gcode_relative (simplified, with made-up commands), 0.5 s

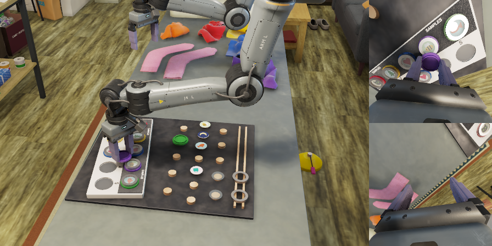R 490 -188 238, 0 0 -100, 57 82 0, 94. L 463 280 70, -1 0 -100, 60 80 0, 43. Base. Camera 120 1257 859, 13 -82 -56, -99 -15 -1

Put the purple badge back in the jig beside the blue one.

T2 G91 G1 X40.0 Y18.7 Z-22.5 A0.0 B0.0 C0.0 S38.3
